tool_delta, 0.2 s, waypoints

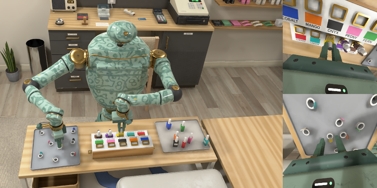R -338 1215 1038, 0 100 -1, -39 1 92, 34. L -3 1173 1132, 0 100 0, -98 0 -20, 14. Base. Camera 1268, 6 62 78, 100 -9 0

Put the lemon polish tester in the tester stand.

R502500508500500501500 L501501504500500498486 B500500500
